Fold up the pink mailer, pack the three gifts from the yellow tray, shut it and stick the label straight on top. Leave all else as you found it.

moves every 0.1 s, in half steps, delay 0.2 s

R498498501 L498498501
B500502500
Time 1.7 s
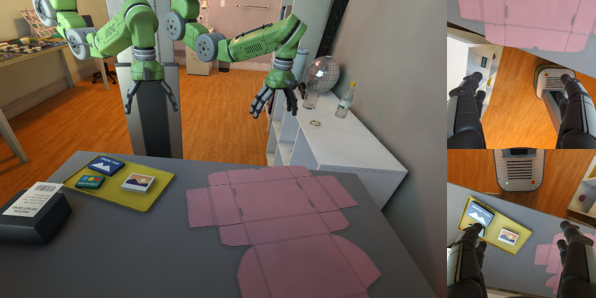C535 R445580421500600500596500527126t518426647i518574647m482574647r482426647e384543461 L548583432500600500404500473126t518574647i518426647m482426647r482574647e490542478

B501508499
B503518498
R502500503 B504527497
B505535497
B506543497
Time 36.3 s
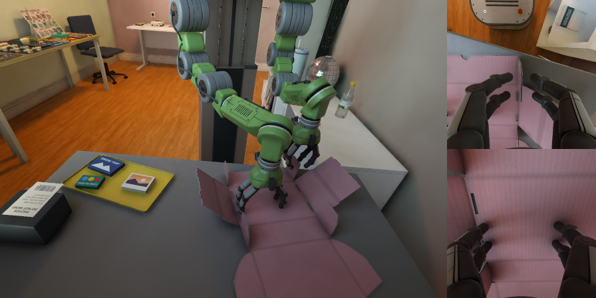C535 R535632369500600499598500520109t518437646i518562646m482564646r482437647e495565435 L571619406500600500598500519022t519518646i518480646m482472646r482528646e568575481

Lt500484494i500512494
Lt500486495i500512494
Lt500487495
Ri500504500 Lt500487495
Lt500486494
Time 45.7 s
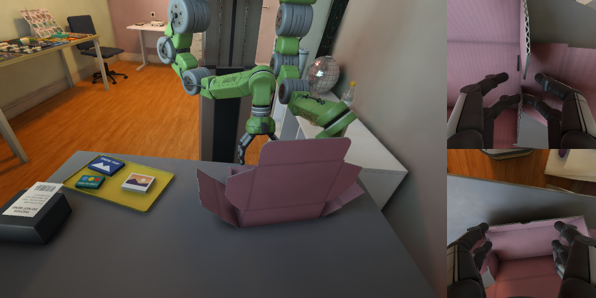C535 R538615406509597476599493511110t519437646i518563646m482563646r482437647e476573471 L576625380500600500598500519043t519529646i518470647m482493639r482507639e570573457

R531564542490508493500
R523548500495504494500
R515522466500500493500
R512496446502498493500
R510484443502498493500
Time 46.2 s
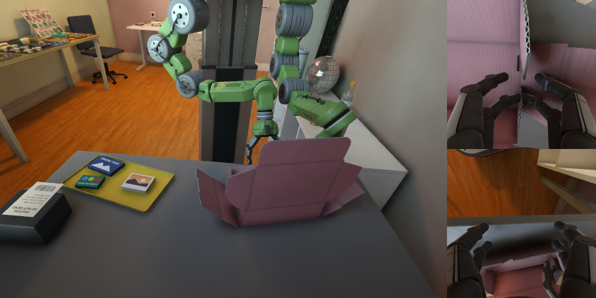C535 R547628419513592464599488503110t519437646i518563646m482563646r482437647e471578476 L576625380500600500598500519043t519529646i518470647m482493639r482507639e570573457

R509478446501498494500
R509482451
R506488468
hold
hold
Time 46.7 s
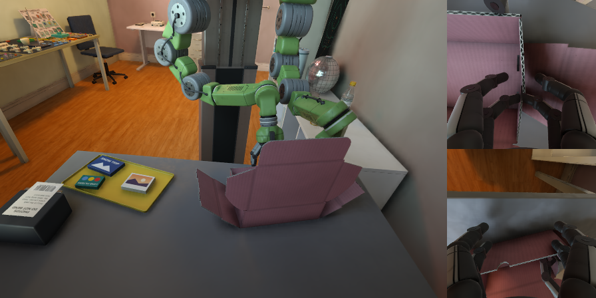C535 R550625406518592466598483504110t519437646i518563646m482563646r482437647e477578472 L576625380500600499598500519043t519529646i518470647m482493639r482507639e570573457

hold
R500498500m500502500 Lt500489502i500506502
Lt500481496i500514497
Lt500480495
Rm500503500 Lt500479492i500514496
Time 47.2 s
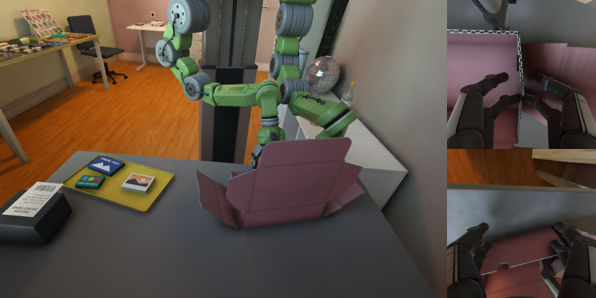C535 R550624404517592466598483505110t519437646i518563646m482562647r482437647e478578471 L576625380500600499598500519041t519527647i518471647m482493639r482507639e570573457

Lt500483494i500513495
Lt500485495i500513495
Rm500503499 Lt500485494i500513495
Lt499485494i500513494
hold
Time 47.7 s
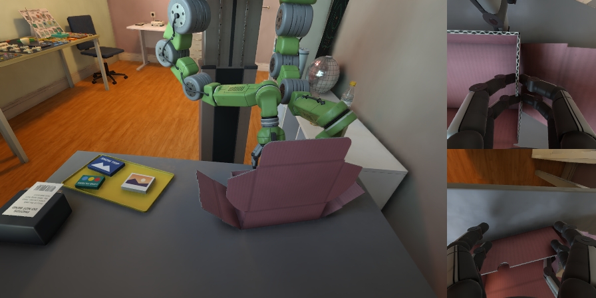C535 R550624404518592466598483505110t519437646i518563646m482562647r482437647e478578471 L576625380500600500598500519000t519501641i518486644m482493639r482507639e570573457

Rm500504499 Lt500491494
Li500516493
Li500517493
Li500516493
R488484504500500500500t500505500i500495500m500497500r500504500 L498506504
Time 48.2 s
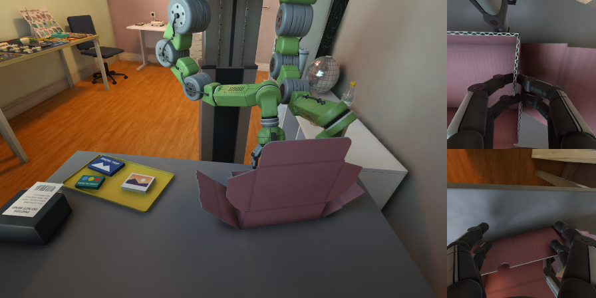C535 R550624404517592466598483504110t519437646i518563646m482562647r482437647e478578471 L576625380500600500598500519000t518498641i518484644m482493639r482507639e570573457

R462458509504498502500t500511500i500489500m500490500r500510500 L494506502
R430442507508494504500t500511500i500488500m500488500r500511500 L488506501
R407444492512492506500t500508500i500488500m500488500r500511500 L484506499
R394452479513490508500t500505500i500488500m500488500r500511500 L484508499
R391456471513488508500i500488500m500488500r500511500 L486508498
